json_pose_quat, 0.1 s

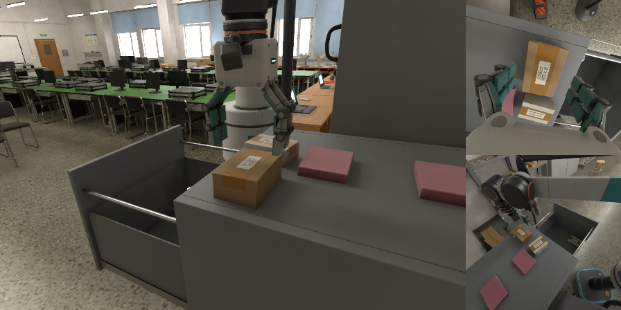R 812 -305 416, -1 1 -100, -71 -70 0, 104. Camera 1213 -449 569, -89 26 -38, 29 96 -3
{"arm": {"position": [0.812, -0.305, 0.416], "rotation": [0.004, -0.923, 0.385, 0.007], "gripper": 0.104}}

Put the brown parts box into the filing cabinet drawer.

{"arm": {"position": [0.813, -0.305, 0.398]}}
